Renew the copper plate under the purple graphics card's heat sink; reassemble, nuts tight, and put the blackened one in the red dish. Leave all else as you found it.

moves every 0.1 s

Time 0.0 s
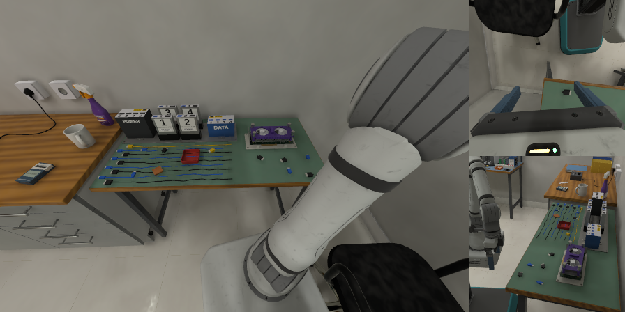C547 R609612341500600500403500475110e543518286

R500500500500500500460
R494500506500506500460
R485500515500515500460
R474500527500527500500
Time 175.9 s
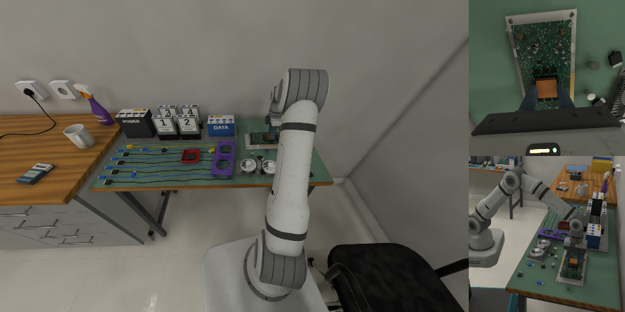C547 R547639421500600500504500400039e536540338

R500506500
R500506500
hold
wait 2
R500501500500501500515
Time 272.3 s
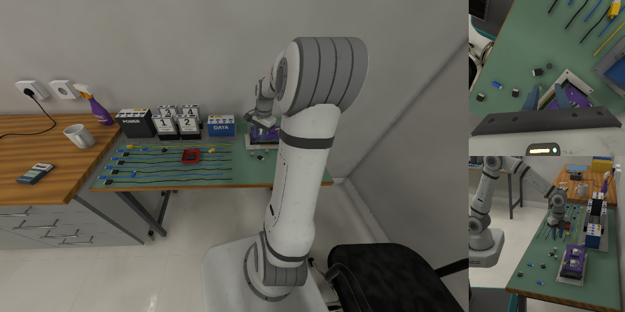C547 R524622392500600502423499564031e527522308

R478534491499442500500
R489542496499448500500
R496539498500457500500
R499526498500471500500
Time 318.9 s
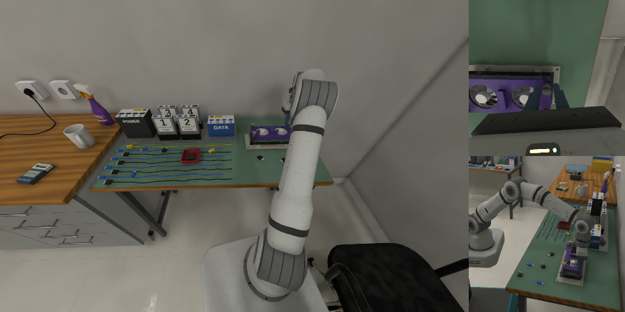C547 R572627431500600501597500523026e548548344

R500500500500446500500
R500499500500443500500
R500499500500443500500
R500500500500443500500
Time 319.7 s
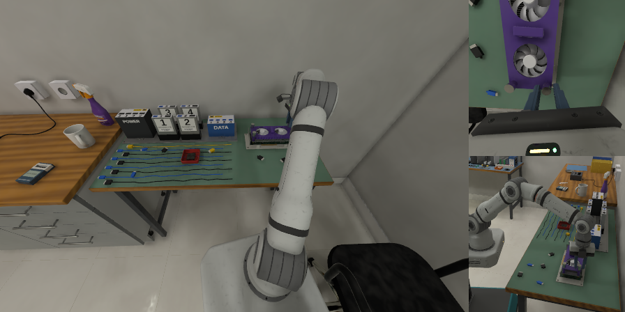C547 R572627431500600500472499596026e548549344

R500499499500442500500
R500499500500443500500
R500499500500443500500
R500500500500442499500
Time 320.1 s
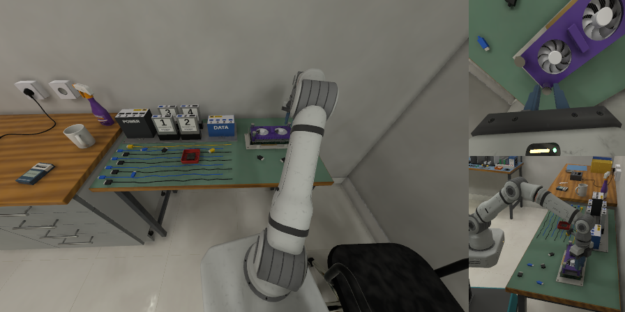C547 R572627431500600500411500545026e548549344

R500500500500442499500
R499500500500442500500
R500500500500442500500
R500499499500442500500
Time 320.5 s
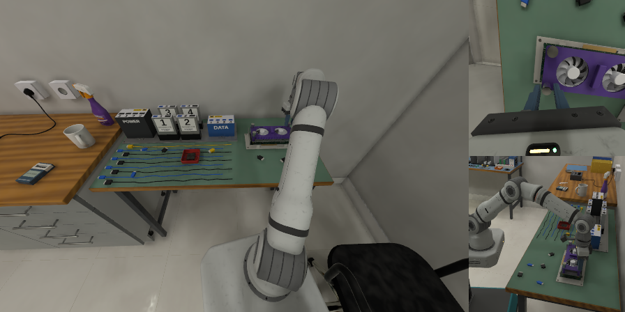C547 R572627431500600501407500464026e548548344

R500499500500442500500
R500500500500443500500
R500500500500443500500
R500499499500442499500
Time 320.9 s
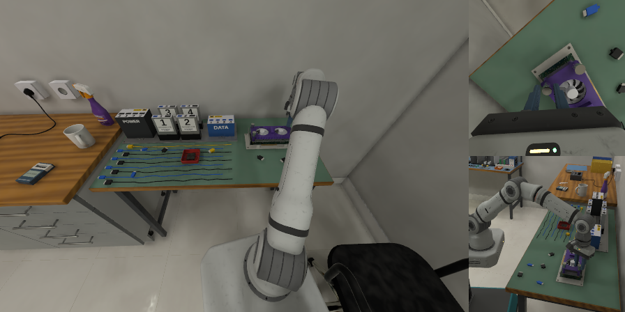C547 R572627431500600501462500408026e548548344

R500499500500443499500
R500500500500448500500
R500500500500457500500
R501500500500474500500
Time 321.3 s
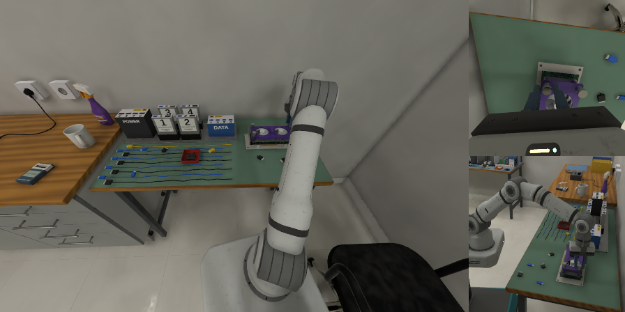C547 R572627431500600501529501404026e548548343

hold
R500500500
hold
hold
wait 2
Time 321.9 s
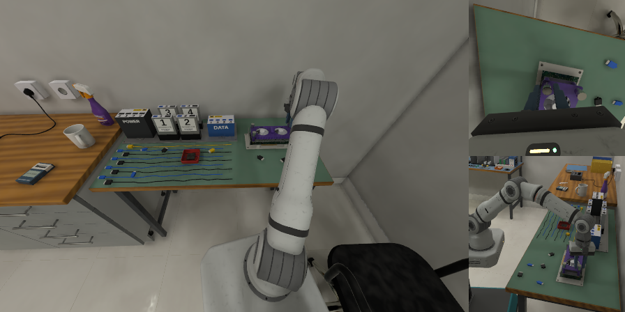C547 R572627431500600501532501405026e548548343

R500501500
hold
hold
hold
R500499499500501500474
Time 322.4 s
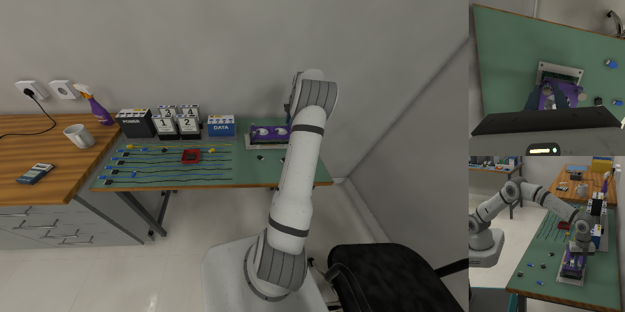C547 R572627431500600501532501405026e548549344

R500499499500504500500
R500499500500518500500
R500500500500534500500
R500500500500547500500
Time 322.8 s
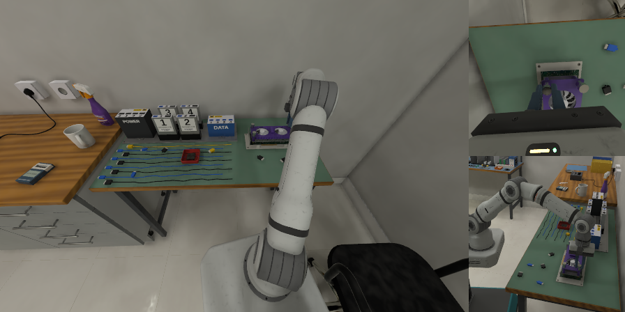C547 R572627431500600501499501400017e548548343

R501500500500553500500
R500500500500557500500
R500500500500558500500
R500500500501558500500
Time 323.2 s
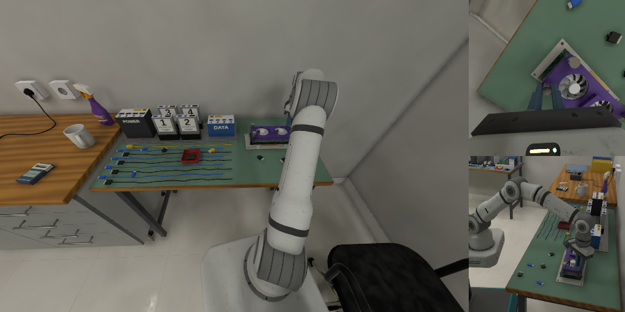C547 R572627431500600500427500431017e548549344

R500500500501557500500
R500500500500558500500
R500500499500558501500
R500500499500558501500
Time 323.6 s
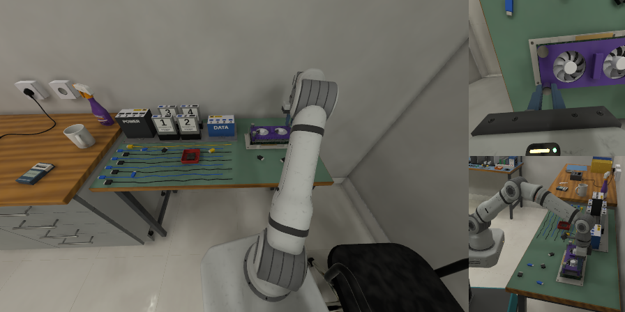C547 R572627431500600501400500506017e548548343

R500500499500558500500
R500500499500558500500
R500500499500557501500
R500500499500557501500
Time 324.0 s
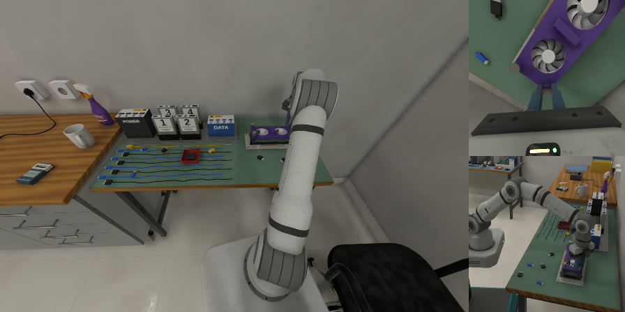C547 R572627431500600500436500577017e548548343

R500500500501558500500
R500500500501558500500
R500500500500558500500
R500500500500558501500
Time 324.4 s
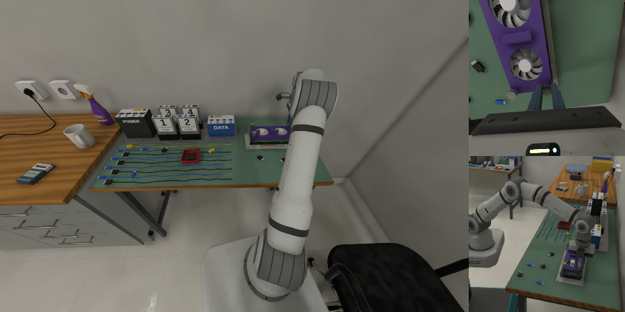C547 R572627431500600500514500599017e548549344

R500500500501558501500
R500500500501558500500
R500500500500558500500
R500500500500558500500
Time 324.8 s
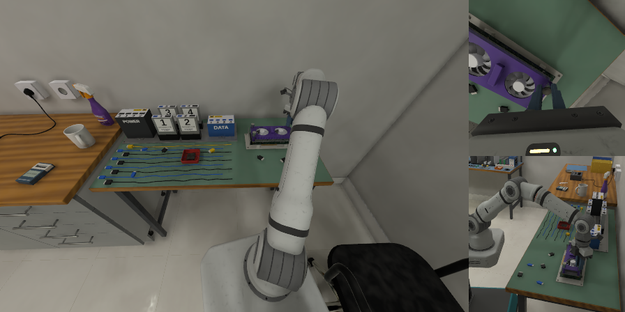C547 R572627431500600501582500557017e548548344

R500500500500556500500
R500500500500551500500
R500500500500543500500
R500500500500527500500
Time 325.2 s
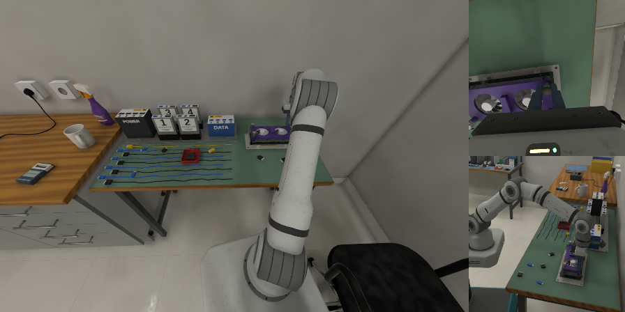C547 R572627431500600500600500494017e548548344

hold
hold
hold
R500500500501499500510
R500500500500495500509
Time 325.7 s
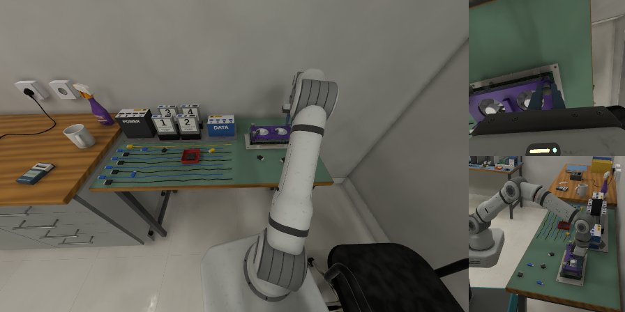C547 R572627431500600501599500490017e548548343

R500500500500481500500
R500500500500466500500
R500499500500454500500
R500499500500447500500
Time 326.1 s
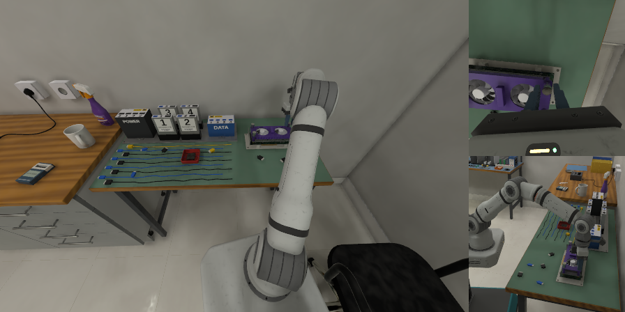C547 R572627431500600501595500532026e548548343

R500500500500443500500
R500500500500442500500
R500500500500442500500
R500500500500442500500
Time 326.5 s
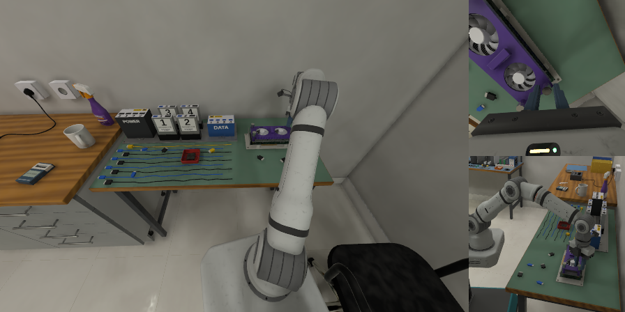C547 R572627431500600501542499591026e548548344

R500500500500442500500
R500499500500442500500
R500500500500442500500
R500500499500443499500
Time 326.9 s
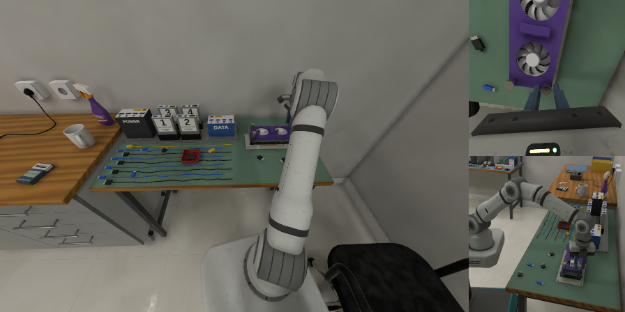C547 R572627431500600501462499592026e548549344

R500500499500443499500
R500499500500442500500
R500500500500442500500
R500500500500442500500
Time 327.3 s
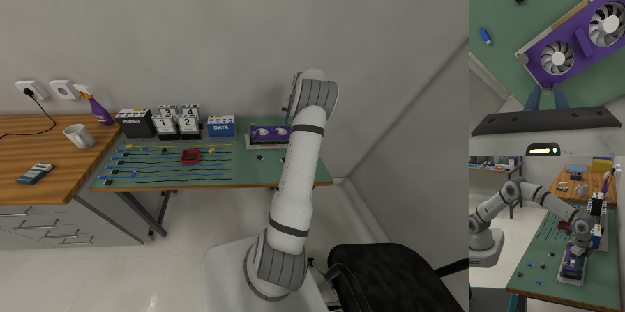C547 R572628431500600501406500535026e548548343

R500499500500442500500
R500500500500442500500
R501500500500443499500
R500500500500443499500
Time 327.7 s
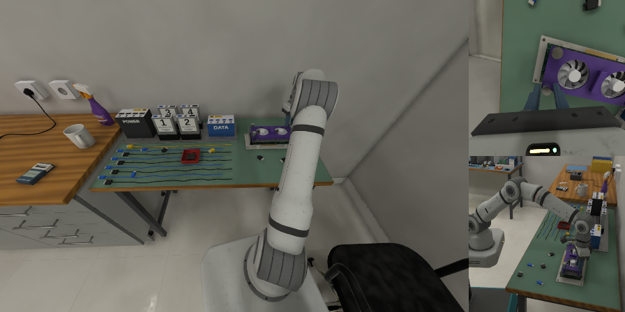C547 R572628431500600501411500455026e548548343

R500499500500442499500
R500500500500442500500
R500499499500442500500
R500500499500443500500
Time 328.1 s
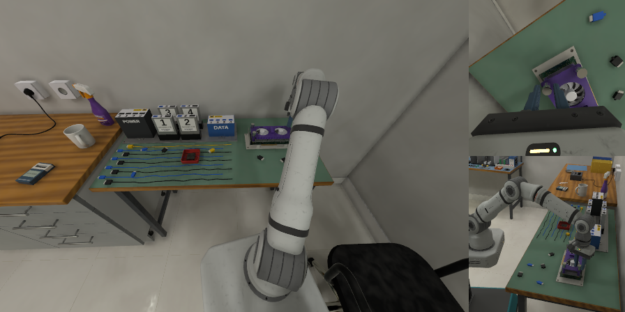C547 R572627431500600501472501404026e548548343

R500500500500449500500
R500500500500457500500
R500500500500474500500
hold
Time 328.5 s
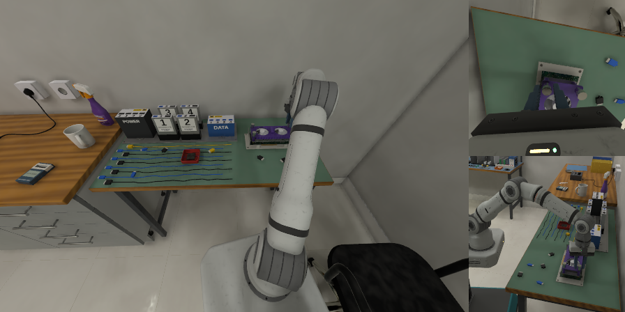C547 R572627431500600501531501405026e548548343

R500499500500498500500
hold
R500500500
R500500500500501500474
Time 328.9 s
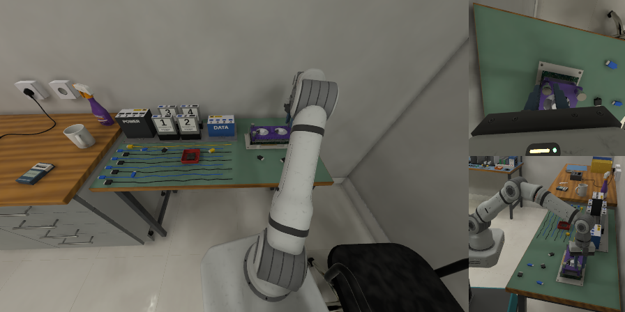C547 R572627431500600501532501405026e548548344

R500500500500502500500
R500500500500505500500
R500500500500518500500
R500500500500533500500
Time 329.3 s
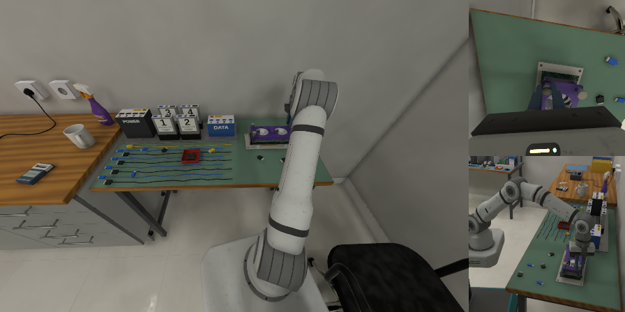C547 R572627431500600501522501402017e548549344

R500500500500547500500
R500500500500554500500
R500500500500557500500
R500500500500557500500
